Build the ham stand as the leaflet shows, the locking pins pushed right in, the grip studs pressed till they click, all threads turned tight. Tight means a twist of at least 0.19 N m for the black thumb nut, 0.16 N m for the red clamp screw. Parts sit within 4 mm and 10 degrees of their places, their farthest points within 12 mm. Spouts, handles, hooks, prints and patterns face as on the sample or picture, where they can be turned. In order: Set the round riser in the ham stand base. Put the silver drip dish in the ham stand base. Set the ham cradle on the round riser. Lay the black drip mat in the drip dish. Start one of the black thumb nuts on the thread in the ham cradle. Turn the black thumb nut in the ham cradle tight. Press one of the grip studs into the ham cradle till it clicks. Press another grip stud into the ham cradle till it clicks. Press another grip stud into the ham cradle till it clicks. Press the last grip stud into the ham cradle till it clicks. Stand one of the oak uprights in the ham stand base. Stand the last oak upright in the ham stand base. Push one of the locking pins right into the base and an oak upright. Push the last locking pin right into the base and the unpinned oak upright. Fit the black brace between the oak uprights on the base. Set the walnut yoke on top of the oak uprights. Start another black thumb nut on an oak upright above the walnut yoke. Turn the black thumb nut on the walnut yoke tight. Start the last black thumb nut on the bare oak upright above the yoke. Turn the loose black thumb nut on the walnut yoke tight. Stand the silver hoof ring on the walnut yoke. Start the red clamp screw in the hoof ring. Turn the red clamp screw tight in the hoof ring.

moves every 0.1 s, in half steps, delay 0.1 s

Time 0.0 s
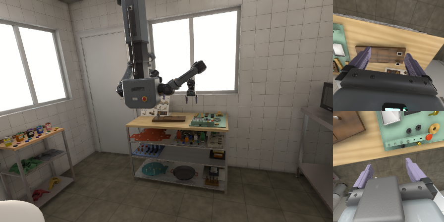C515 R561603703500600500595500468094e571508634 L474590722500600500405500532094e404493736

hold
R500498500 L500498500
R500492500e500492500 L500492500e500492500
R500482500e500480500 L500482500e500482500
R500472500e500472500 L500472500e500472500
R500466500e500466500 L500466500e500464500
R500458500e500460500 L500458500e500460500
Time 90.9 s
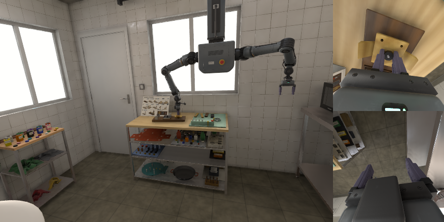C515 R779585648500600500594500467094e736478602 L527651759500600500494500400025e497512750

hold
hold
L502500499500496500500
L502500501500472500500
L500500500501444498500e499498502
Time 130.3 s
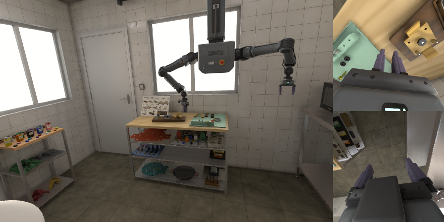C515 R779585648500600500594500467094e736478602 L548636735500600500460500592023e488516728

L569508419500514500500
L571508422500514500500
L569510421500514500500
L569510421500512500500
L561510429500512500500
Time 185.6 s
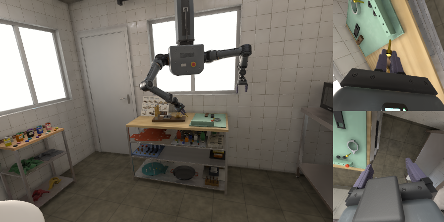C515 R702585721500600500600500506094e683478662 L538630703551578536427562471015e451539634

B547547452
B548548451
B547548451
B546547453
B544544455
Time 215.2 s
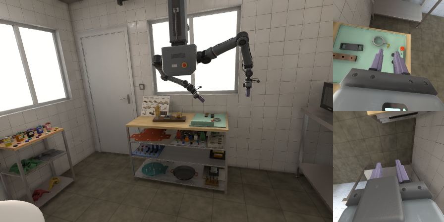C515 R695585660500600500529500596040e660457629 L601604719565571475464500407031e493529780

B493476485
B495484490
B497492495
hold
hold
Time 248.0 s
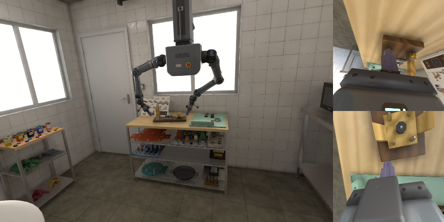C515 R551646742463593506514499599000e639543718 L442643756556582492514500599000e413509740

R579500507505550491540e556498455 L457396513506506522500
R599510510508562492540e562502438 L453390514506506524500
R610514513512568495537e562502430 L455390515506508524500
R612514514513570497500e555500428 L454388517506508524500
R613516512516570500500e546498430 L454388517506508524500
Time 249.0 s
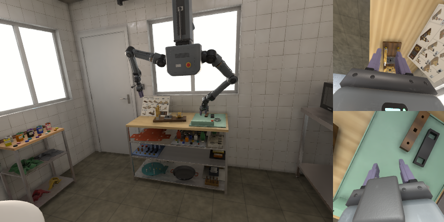C515 R604649748499586551596486525059e664542687 L417583764513599499528497596040e408457715

R603510511531556515500e496516462 L470428513502506517500
R589512514529546514500e491518473 L479452509501504511500
R562514517520530510500 L491476504
R530516519511516505500
R513512514
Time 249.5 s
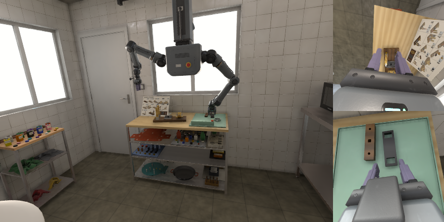C515 R630652752518572567597498476059e663545678 L410565766500600500533500594040e412446709

hold
hold
hold
R500508508
R502518515
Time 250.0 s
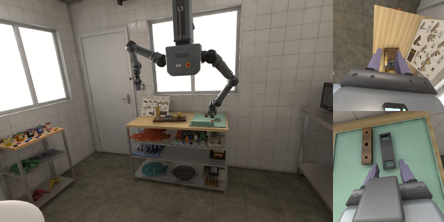C515 R632654753519571568596499474059e662547679 L410565766500600500533500594040e412447709

R504526522
R508530525
R506526524501500502500
R504518518
R502510507
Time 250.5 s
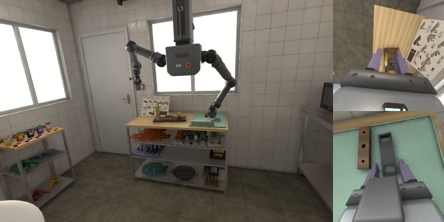C515 R633660759519570568596500474059e657550682 L410565767500600500533500594040e412447709

hold
hold
R500500500500500500460
R500500500500500500460
R500500500500500500460
hold
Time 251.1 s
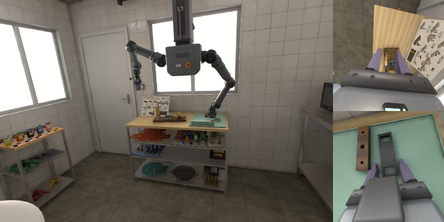C515 R633662760518571568596501474053e656551682 L410566766500600500533500594040e412447709

R500500500500500500460
R500500500500500500490
R500500500500500500490
R500500500500500500490
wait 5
R498478501498498499500
R498454501495492497500e539464500
R495428503485474494500e567434504
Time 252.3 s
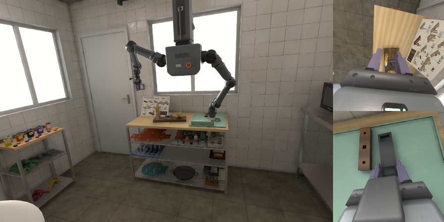C515 R632658760518571568597500475044e657550682 L410565766500600500533500594040e412447709

R487408501473456491500e582410502
R485392502470444490500e581396499
R481386501471436492500e568396502
R479384501472432495500e555402504
R482384497474430497500e541410509
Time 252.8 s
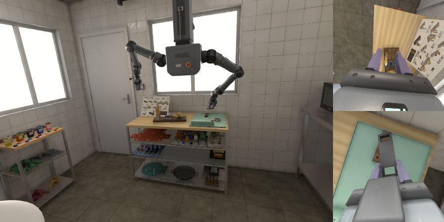C515 R629631760495585553597491523044e676527683 L410566766500600500533500594040e412446710

R482384497477430500500e530420512
R482384497482430504500e520426518
R483392495486434507500
R486402498488440507500
R490426499492454506500
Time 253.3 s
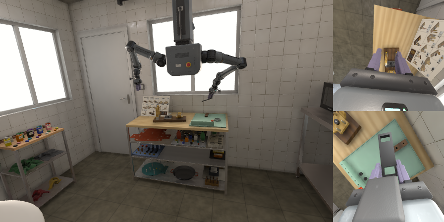C515 R624601760468591527564500577044e684506686 L410566766500600500533500594040e412446710

R492448500496468507500
R494476498497484505500
R498492501
R500500500500500500500
R500500500
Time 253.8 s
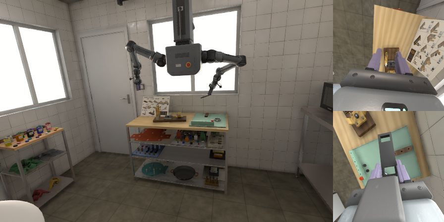C515 R623592759461590516548505588044e685500689 L410566767500600500533500594040e412446710

B500501501
B500502505
B500504513
B500506522
B500509531
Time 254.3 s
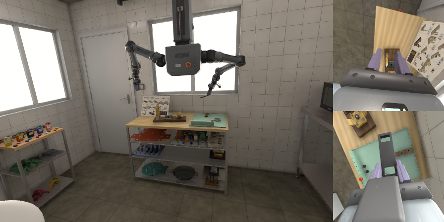C515 R619592762460590516545504589044e683500691 L406566763500600500530500595040e411446708

B500512540
B500515548
B500517555
B500519561
B500520567
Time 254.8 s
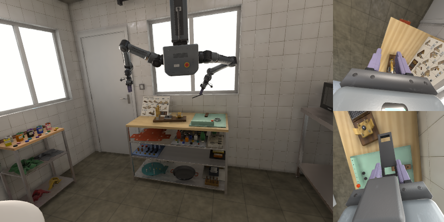C515 R596592776458590508529505596044e673500716 L386566740500600500513500599040e401446688

B500521572
B500523575
B500524578
B500524580
B499524581
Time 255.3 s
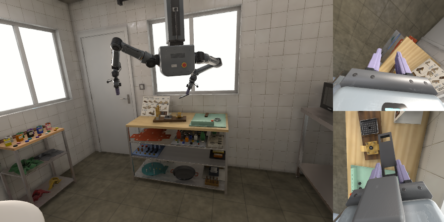C515 R553592790458590496501505600044e645500753 L362565697500600500485500599040e391446652

B499524580
B499524578
B500523576
B500522572
B500521568
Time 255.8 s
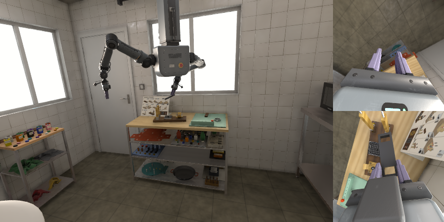C515 R506592791461590484471505596044e605500783 L351565645500600500456500590040e393446611

B500519562
B500517556
B500514549
B500512541
B500510532
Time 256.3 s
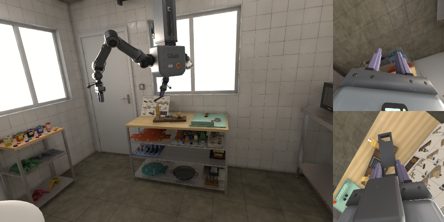C515 R473592783465590476451505587044e569500797 L354565607500600500438500578040e402446581

B500507524
B500504515
hold
hold
hold
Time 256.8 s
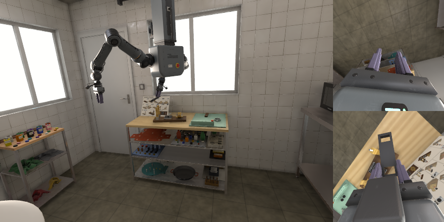C515 R464592780467591474446504584044e556500800 L356565597500600500433500574040e407446571

hold
hold
R506504493498488501500
R512508485493474502500
R519516474488456505500
R526524466483442508500
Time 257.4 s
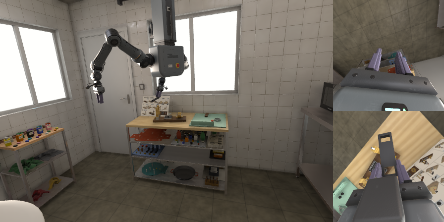C515 R466592778468590469438506579044e556501800 L356566597500600500433500574040e407446571

R529530460478436513500
R530530458476436518500
R531528461476440520500
R527526468478448519500e454510502
R518528480486464515500
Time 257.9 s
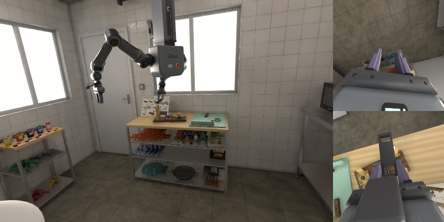C515 R474600768484577438405506531044e547505801 L356566597500600500433500574040e407446571

R509528490492482508500
R505520495495492503500
hold
R500500500
hold
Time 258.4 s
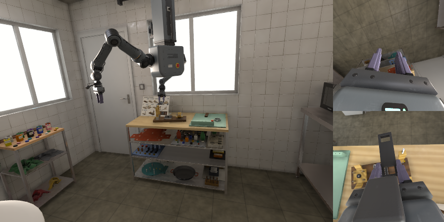C515 R476605765491570429401500513044e540508800 L356565597500600500433500574040e407446571

hold
hold
R501498502
hold
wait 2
R487500511
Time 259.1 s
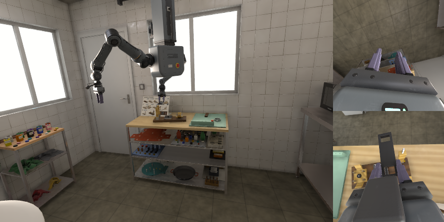C515 R476605765491570430401500513044e541507800 L356566597500600500433500574040e407446571

R472500526
R454500539
R446504547
R452522539502498501500
R471540523
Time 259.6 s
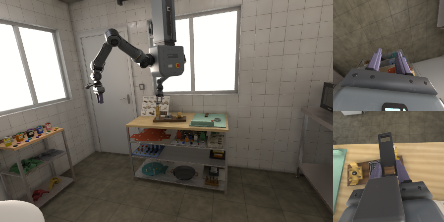C515 R468606773491570429401500513044e530508800 L356566597500600500433500574040e407446571

R487544509
R497536503
R500520500
R500506500
hold
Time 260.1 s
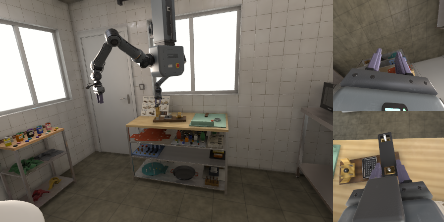C515 R464615776491571430401500512044e520513797 L356566597500600500433500574040e407446571

hold
hold
R502502501
R502506501
R500510500
R501510498
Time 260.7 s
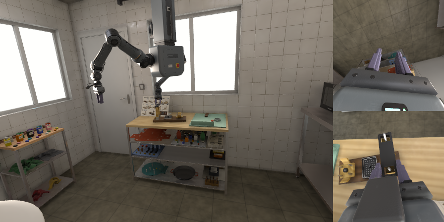C515 R464616776491571430401500512044e520513797 L356566597500600500433500574040e407446571

R501510498
R500514500
R500500500
R502500499
hold
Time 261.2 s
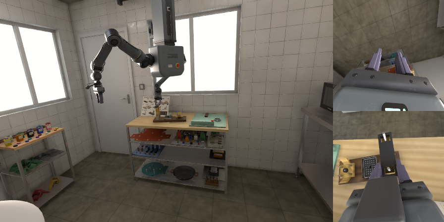C515 R464616776491571430401500512044e519514796 L356566597500600500433500574040e407446571

hold
hold
hold
R500490500
R500484500
R499488502
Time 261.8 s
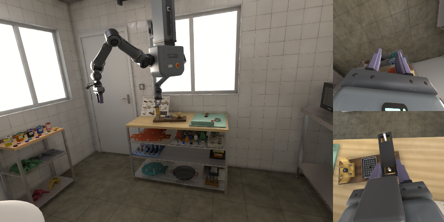C515 R464615776491571430401500512044e520513797 L356565597500600500433500574040e407446571

hold
hold
R500484500
R499472502
hold
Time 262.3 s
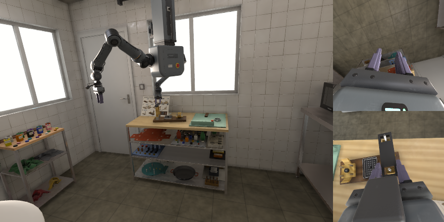C515 R464613776491571430401500512044e522512798 L356565597500600500433500574040e407446571

R499504502498500499500
R501520498
R500526500
R500518500
hold
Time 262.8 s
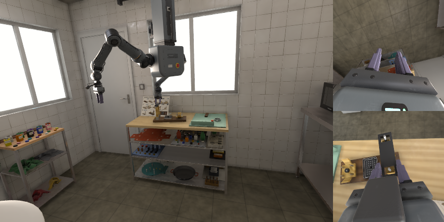C515 R464614776491570429401500512044e520513797 L356566597500600500433500574040e407446571

hold
hold
hold
R500504500
R500508500
R500510500
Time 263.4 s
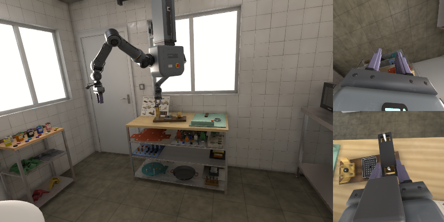C515 R464615776491570430401500512044e520513797 L356566597500600500433500574040e407446571

R500510500
R500512500
R500500500500500500500
hold
R501500498502500501500
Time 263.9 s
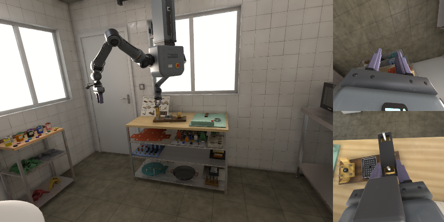C515 R463616776492570429401500512044e518514796 L356566597500600500433500574040e407446571

hold
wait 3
R502502501
R502504501
R500506500
hold
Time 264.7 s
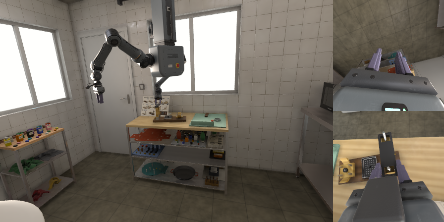C515 R464616776491570429401500512044e519514796 L356565597500600500433500574040e407446571

R502506499502500501500
R502506501
hold
R501506498
hold
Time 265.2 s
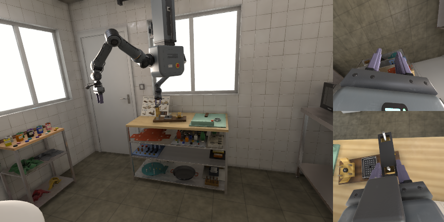C515 R464616777492570429401501512044e519514796 L356566597500600500433500574040e407446571

R499506498
R499506502
hold
R501504502
R504504501
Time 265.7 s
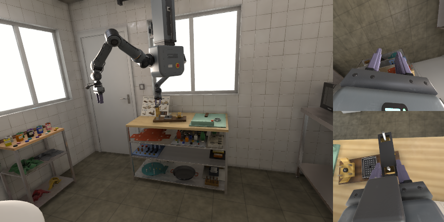C515 R463616777492570429401501512044e518514796 L356566597500600500433500574040e407446571

R504506499
hold
hold
R503504497
R503506495
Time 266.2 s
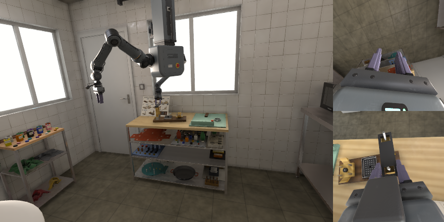C515 R464616777491570429401500512044e519514796 L356566597500600500433500574040e407446571

hold
R501506496
R499506498
hold
R498506499
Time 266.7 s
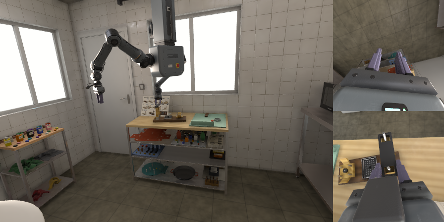C515 R464616776491570429401500512044e519514796 L356566597500600500433500574040e407446571

R498506501
R498506501
R498506501
R499504502
R501506502
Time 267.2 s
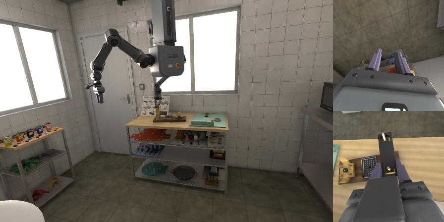C515 R463616776492570429401501512044e518514796 L356566597500600500433500574040e407446571

hold
R503506503
hold
R504504501
R504504499
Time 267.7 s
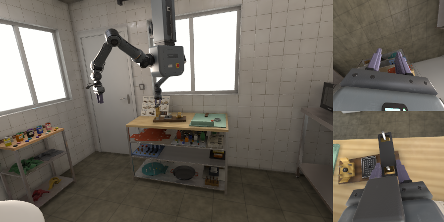C515 R463616777492570429401500512044e518514796 L356566597500600500433500574040e407446571

R506506500
hold
R506506500
R507506498
R507506496
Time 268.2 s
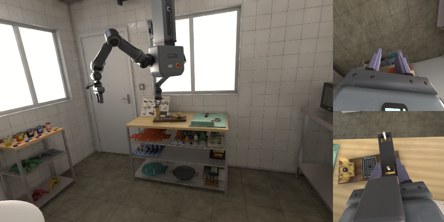C515 R464616777491570429401500512044e519514796 L356565597500600500433500574040e407446571

R503506495
R503506495
R502506494
R502506494
R502506494
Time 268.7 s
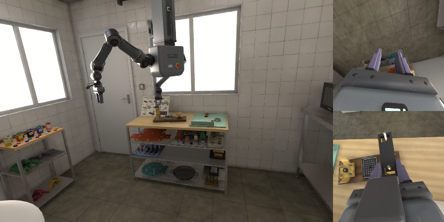C515 R464616776491570429401500512044e520514796 L356566597500600500433500574040e407446571

hold
R501506498
R498506499
R499506498
R499506498
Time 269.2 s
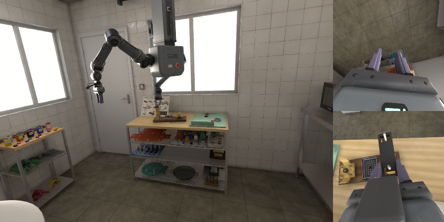C515 R464616776491570429401500512044e520514796 L356566597500600500433500574040e407446571

R496506499
hold
R496506499
R496506499
R498506501
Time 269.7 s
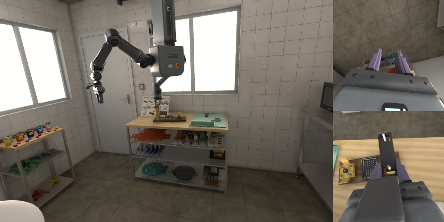C515 R463616776492570429401501512044e519514796 L356566597500600500433500574040e407446571

hold
R499504502
R499504502
R501506502
R501506502
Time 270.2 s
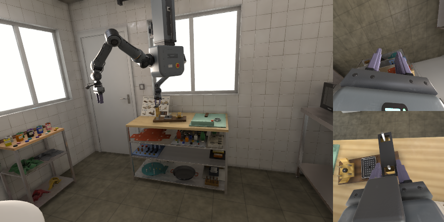C515 R463616776492570429401501512044e518514796 L356566597500600500433500574040e407446571

R499506502
hold
R502504501
R502504499
R502506499
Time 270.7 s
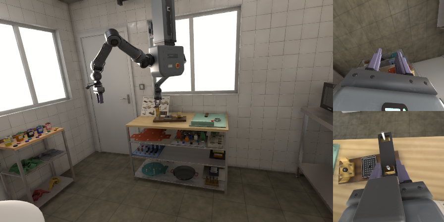C515 R463616777492570430401501512044e518514796 L356566597500600500433500574040e407446571

R502506501
R503504503
R504506501
hold
R505506497
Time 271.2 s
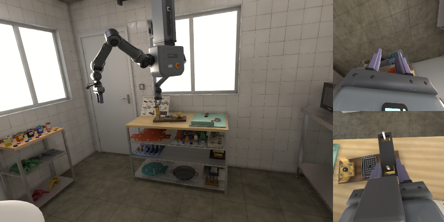C515 R463616777491570429401500512044e518514796 L356566597500600500433500574040e407446571

R507506498
hold
R509506498
hold
R505506495
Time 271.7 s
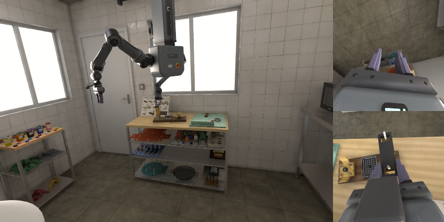C515 R464616777491570429401500512044e519514796 L356565597500600500433500574040e407446571

R503506495
R505506495
R505506495
R504506493
hold
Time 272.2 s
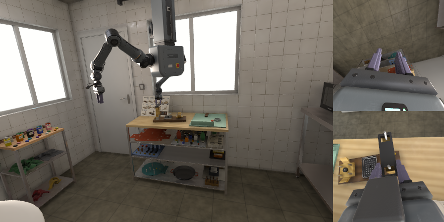C515 R465616777491570430401499512044e520514797 L356566597500600500433500574040e407446571

hold
R503506497
hold
R503506497
R503506497
R501506496
R501506496
